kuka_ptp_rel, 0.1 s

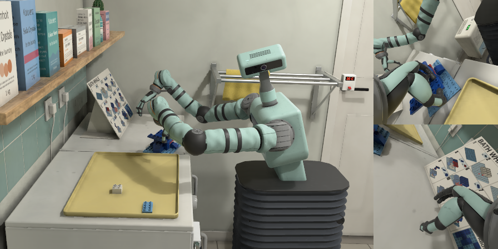R joints 65 48 17 73 99 -129 16, 640 -414 926, -1 0 -100, 86 51 -1, 64, tips 13 1 104, 18 78 105, 3 78 105. L joints 98 40 -59 85 136 -86 -20, 529 -28 910, 5 -2 -100, 32 95 0, 16, tips 14 -20 91, 14 -59 92, 5 -37 54. Torso joints 125. Base. Camera 497 1695 1527, -3 -95 -30, -100 2 4

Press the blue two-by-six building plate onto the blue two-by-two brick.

R: PTP_REL {A1 0.00, A2 0.00, A3 -0.02, A4 0.05, A5 0.02, A6 -0.02, A7 0.05}
R: GRIP(64.3)
L: PTP_REL {A1 0.18, A2 -0.08, A3 -0.10, A4 -0.37, A5 0.39, A6 -0.32, A7 0.21}
L: GRIP(0.9)
